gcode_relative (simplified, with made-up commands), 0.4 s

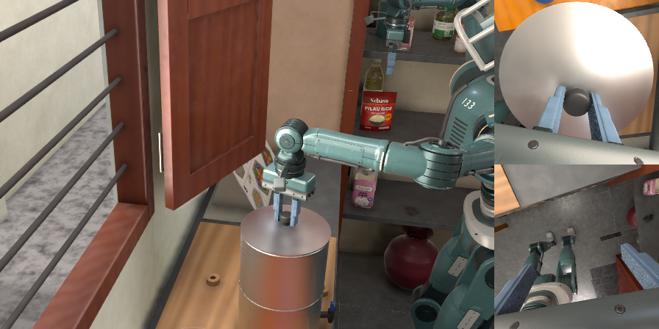R 322 -264 506, 0 0 -100, 0 -100 0, 110. L 522 442 346, 0 0 -100, 95 -32 0, 30. Base. Camera 373 1594 1092, 18 -86 -47, -97 -22 3

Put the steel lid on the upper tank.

T2 G91 G1 X0.4 Y0.2 Z-1.6 A-0.1 B-0.2 C-0.1 S70.1
